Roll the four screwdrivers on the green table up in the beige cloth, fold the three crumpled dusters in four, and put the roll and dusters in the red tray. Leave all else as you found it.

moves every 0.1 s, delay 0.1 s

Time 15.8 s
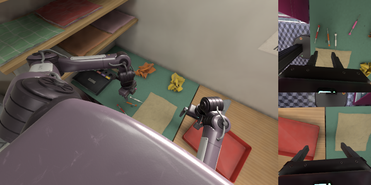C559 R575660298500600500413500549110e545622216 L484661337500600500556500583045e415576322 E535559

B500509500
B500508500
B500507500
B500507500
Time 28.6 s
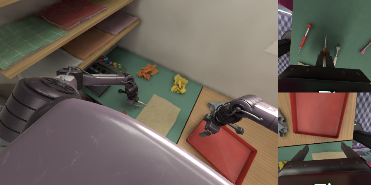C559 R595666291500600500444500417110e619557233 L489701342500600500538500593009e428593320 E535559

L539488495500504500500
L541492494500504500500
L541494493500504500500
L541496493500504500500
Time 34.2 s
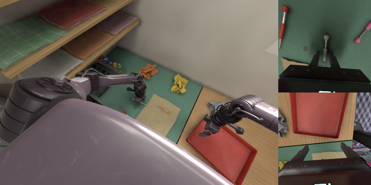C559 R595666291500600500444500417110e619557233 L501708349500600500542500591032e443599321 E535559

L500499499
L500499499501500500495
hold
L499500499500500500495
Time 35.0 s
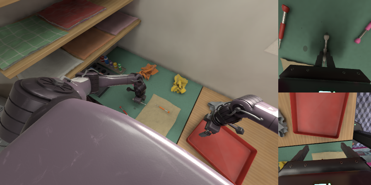C559 R595666291500600500444500417110e619557233 L501708350499600500542500591012e443599320 E535559

hold
L500499499500500499497
hold
hold
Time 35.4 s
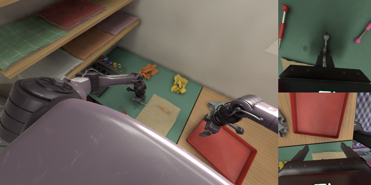C559 R595666291500600500444500417110e619557233 L501708350500600500542500591009e443599320 E535559

L499499499
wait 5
L501499499
hold
hold
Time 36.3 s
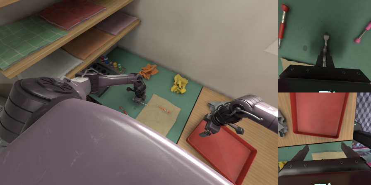C559 R595666291500600500444500417110e619557233 L501708350500600500542500591009e443599320 E535559

hold
L501489498500501500500
L503478498
L513474495500502500500
L524475490500504500500
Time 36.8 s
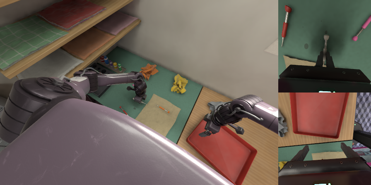C559 R595666291500600500444500417110e619557232 L502703349500600500542500591009e441598321 E535559

L533481486500505501500
L538488483500504501500
L540494481500504500500
L540498481500504500500
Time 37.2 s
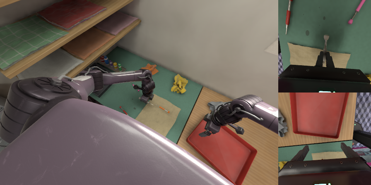C559 R595666291500600500444500417110e619557233 L516695344500600500548500588009e449598322 E535559

L540501482500504500500
L538505483500504500500
L536511484501504500500
L531516485501504500500
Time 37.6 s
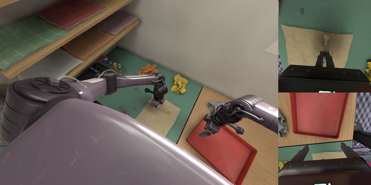C559 R595666291500600500444500417110e618557233 L534696337500600500553501585009e465601320 E535559

L519516490
L507513496
L500508499
L498502499500500499500
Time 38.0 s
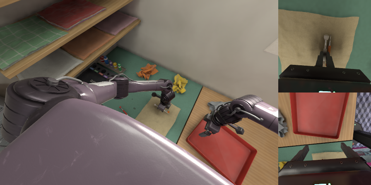C559 R595666291500600500444500417110e618557233 L543703333499600500556500583009e476602316 E535559

hold
hold
hold
hold
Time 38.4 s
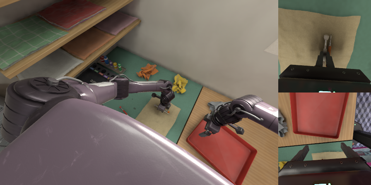C559 R595666291500600500444500417110e619557233 L543704332500600500557500583009e476602316 E535559

L499499500500500500523
hold
hold
hold
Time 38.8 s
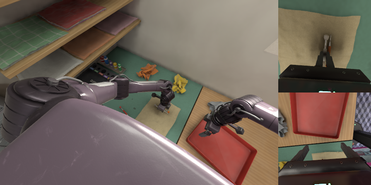C559 R595666291500600500444500417110e618557233 L543704333500600500556500583009e476602316 E535559

hold
hold
L498499499
hold
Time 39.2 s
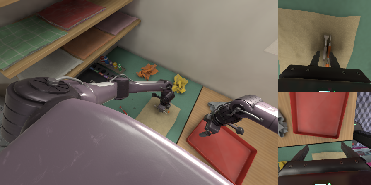C559 R595666291500600500444500417110e618557233 L543704333500600500557500583032e476602316 E535559

hold
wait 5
L497489501
L494480504
L486478513500502500500
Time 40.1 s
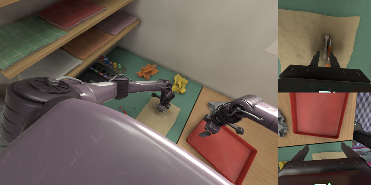C559 R595666291500600500444500417110e618557233 L543702333500600500556500583032e475602316 E535559

L478480521500504500500
L473485526500504500500
L471491528500504500500
L470494529500504500500
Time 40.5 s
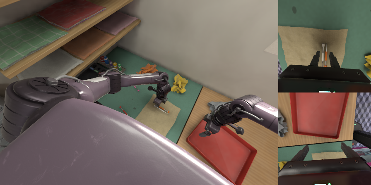C559 R595666291500600500444500417110e618557233 L534694341500600501560500580032e466599322 E535559

L470495529499504500500
L470497529500503500500
L470498529500503500500
L470499529500504500500
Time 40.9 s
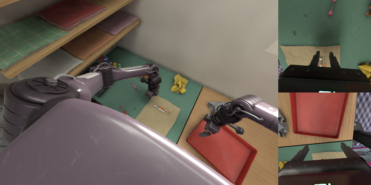C559 R595666291500600500444500417110e619557232 L521692354500600500565500576032e458595326 E535559

L471499530500504500500
L471501529500503500500
L470502529500503500500
L470504528500504500500
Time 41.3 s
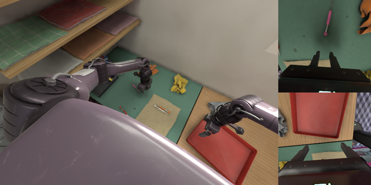C559 R595666291500600500444500417110e619557232 L508693368500600500569500573032e453591328 E535559

L471505529501504500500
L471507528501503500500
L474508525500503500500
L483509516500503500500
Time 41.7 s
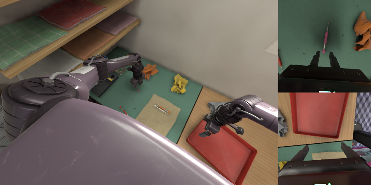C559 R595666291500600500444500417110e619557232 L495696381500600500573500569032e455589330 E535559

L493508506
L499503509503501499500
L499500514505501499500e526499496
L495507499501501501500e522502494
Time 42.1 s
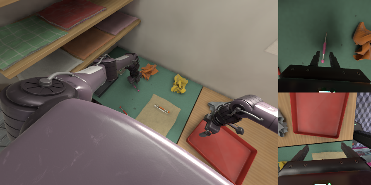C559 R595666291500600500444500417110e619557232 L491700388501600501575499566032e465588330 E535559

L495515486497501501500e509507493
L496512491e493511494
L492507498e490511495
L494508501e499507495
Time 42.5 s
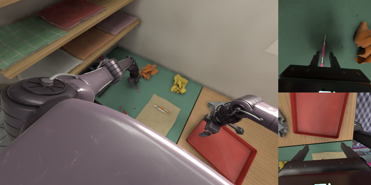C559 R595666291500600500444500417110e618557232 L490705388500600500576500565032e468591327 E535559

L498507499500500500500
L499503495
L500499497
hold
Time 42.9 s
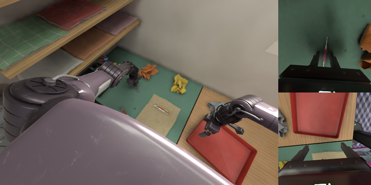C559 R595666291500600500444500417110e619557232 L488709388500600499576500565032e468593326 E535559

hold
L500497498500500500495
hold
hold
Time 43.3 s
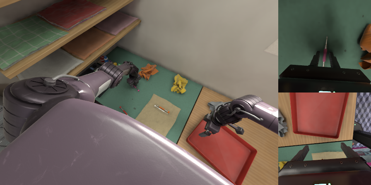C559 R595666291500600500444500417110e619557232 L488709389500600500576500565032e468593326 E535559

L499497496501500500495
hold
L499497497500500500495
hold
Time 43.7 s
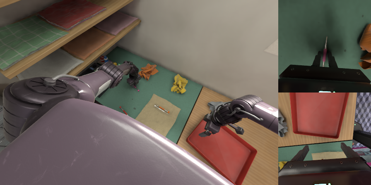C559 R595666291500600500444500417110e619557232 L488709389500600500576500565022e468593326 E535559

L499497497500500500495
hold
L499497496500500500497
hold
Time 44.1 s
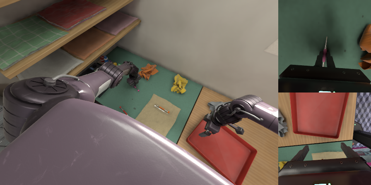C559 R595666291500600500444500417110e619557232 L488709389500600500576500565012e468593326 E535559

L500497497501500500497
hold
L499497497500500500500
hold
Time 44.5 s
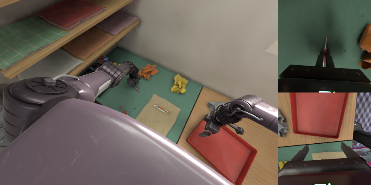C559 R595666291500600500444500417110e619557232 L488709389500600500576500565009e468593326 E535559

hold
hold
hold
L500487498501500500500e489505498
L502477495e475512494
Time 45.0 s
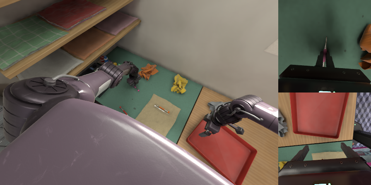C559 R595666291500600500444500417110e619557232 L488709389500600500576500565009e468593326 E535559

L508474485499498500500e470517489
L515474478499497500500e477516487
L522479474500496500500
L527486470500496500500
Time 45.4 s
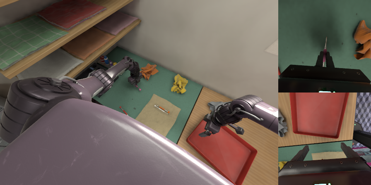C559 R595666291500600500444500417110e619557232 L492698384500600500574500567009e456601320 E535559

L529491469499496499500
L529494470499496499500
L528496469500497500500
L528497468500497500500
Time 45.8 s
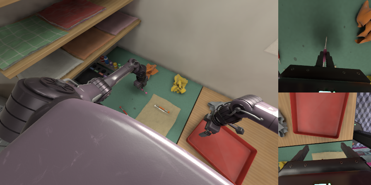C559 R595666291500600500444500417110e619557233 L504694372500600500570500572009e454607314 E535559

L527497468500496500500
L527498469500496500500
L526500468500497500500
L526501467500497500500
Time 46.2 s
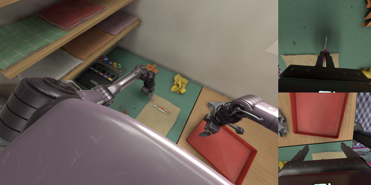C559 R595666291500600500444500417110e619557233 L517693358500600500566500575009e458611307 E535559

L525502467500497500500
L524503467500496500500
L523505467499496500500
L524507468500496499500
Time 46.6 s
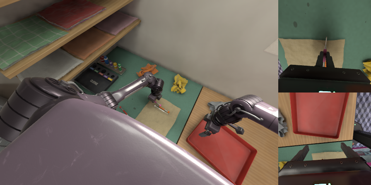C559 R595666291500600500444500417110e618557233 L529695344499600500562500579009e462615301 E535559

L522512471500496499500
L519517475500497500500
L512517485500498500500
L504513494
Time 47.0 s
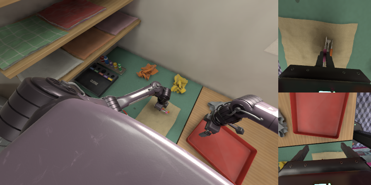C559 R595666291500600500444500417110e618557233 L539700332500600500557500582009e467616297 E535559

L500507498
hold
hold
hold
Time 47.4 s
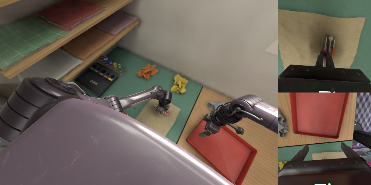C559 R595666291500600500444500417110e618557233 L540705330500600500556500583009e468616297 E535559

L499499499500500500523
hold
hold
hold
hold
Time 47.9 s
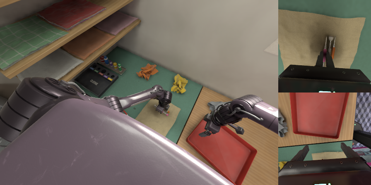C559 R595666291500600500444500417110e618557233 L540704330500600500556500583014e468616297 E535559

hold
hold
hold
L497489499
L494480499
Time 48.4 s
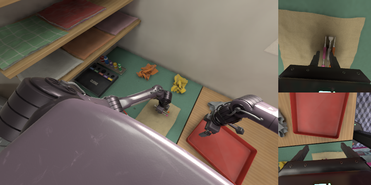C559 R595666291500600500444500417110e618557233 L541704330500600500556500583032e468616297 E535559

L482478499500501500500
L469480498500503500500
L461485498500504500500e474507484
L458491498500504500500
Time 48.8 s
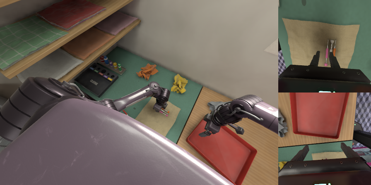C559 R595666291500600500444500417110e618557233 L535696330500600500557500582032e460618293 E535559

L457495498500503500500
L457497498500503500500
L457498498500503501500
L458499498500503501500
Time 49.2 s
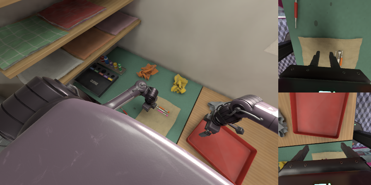C559 R595666291500600500444500417110e619557233 L515693329500600501562499578032e447620286 E535559

L458501498499503500500
L458503498499503500500
L458504497500503500500
L458506497500503500500
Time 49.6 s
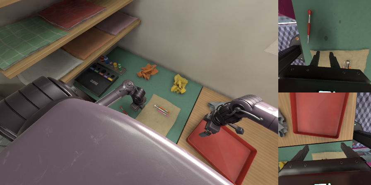C559 R595666291500600500444500417110e619557233 L496693328500600500566500575032e433617283 E535559

L459509498500503500500e469487495
L461512498500503500500
L470521497500503500500
L480528498
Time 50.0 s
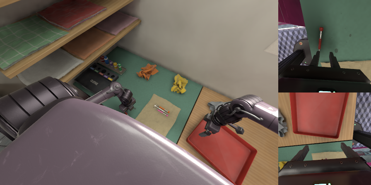C559 R595666291500600500444500417110e619557233 L479697327500600500570500572032e418611280 E535559

L489525499500501500500
L496516500
L500508499
hold
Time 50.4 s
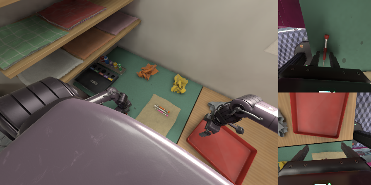C559 R596666291500600500444500417110e619557233 L473707327500600500571500570032e416609282 E535559

hold
hold
hold
hold
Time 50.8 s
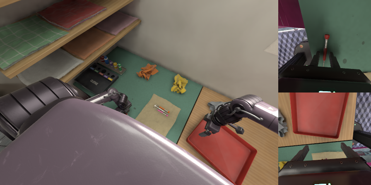C559 R595666291500600500444500417110e619557233 L473708327500600500571500570032e416609282 E535559

hold
L501499499
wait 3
L500500499500500500495
hold
hold
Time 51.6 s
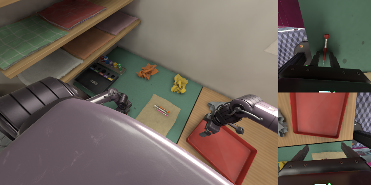C559 R595666291500600500444500417110e619557233 L473708327500600500571500570032e416609282 E535559

hold
L500499499501500500495
hold
L499499499500500500495
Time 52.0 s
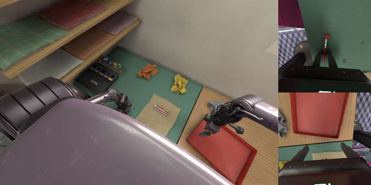C559 R595666291500600500444500417110e619557233 L473708327500600500571500570022e416609282 E535559

hold
L500499499500500500495
hold
L500500499500500500497
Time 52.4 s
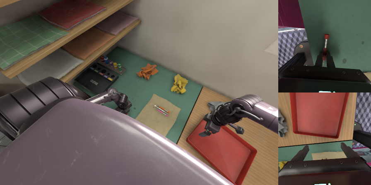C559 R595666291500600500444500417110e619557233 L473708327500600500571500570012e416609282 E535559

hold
L500500499500500500497
hold
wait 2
L500490499
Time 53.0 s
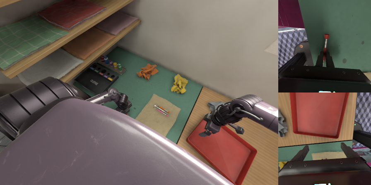C559 R595666291500600500444500417110e619557233 L473708327500600500571500570009e416609282 E535559

L503480499
L511475500500499500500
L521475500500497500500
L531480501500497500500e527516500
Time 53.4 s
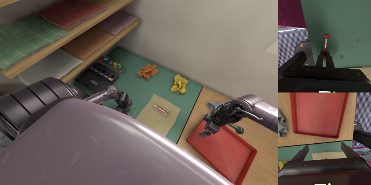C559 R595666291500600500444500417110e619557233 L476701327500600500571500571009e416609281 E535559

L537487502500497500500e534517502
L539492501500497500500e536515505
L539494501500497501500
L539496500500497501500
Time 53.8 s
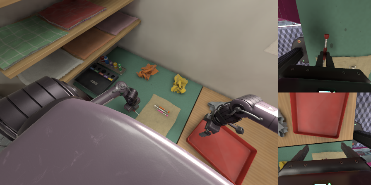C559 R595666291500600500444500417110e619557233 L491695328500600500567500574009e428616282 E535559

L540497499500497500500
L539499499500497499500
L539500498500497499500
L538501497501497500500
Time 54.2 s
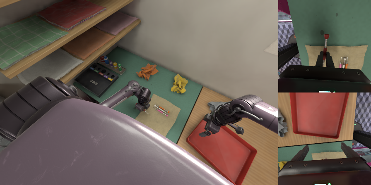C559 R595666291500600500444500417110e619557233 L509694328500600500564500577009e443620285 E535559

L539503497501497500500
L538505497500497500500
L537507497500497500500
L535512497500497499500
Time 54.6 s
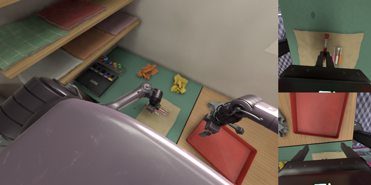C559 R595666291500600500444500417110e619557233 L526696328499600500560501580009e455620289 E535559

L529517498500497499500
L517517499
L506513500
L500506499
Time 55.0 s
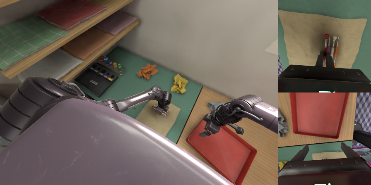C559 R595666291500600500444500417110e618557233 L539703327499600500557501582009e465617294 E535559

L499501499
hold
hold
L499499499500500500523
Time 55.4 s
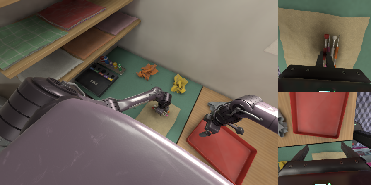C559 R595666291500600500444500417110e618557233 L540704327500600500557500582009e466617295 E535559

hold
hold
hold
hold
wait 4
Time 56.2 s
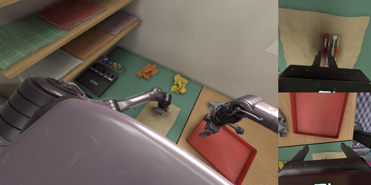C559 R595666291500600500444500417110e618557233 L539704327500600500557500582029e466617295 E535559

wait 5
L498499500
hold
hold
hold
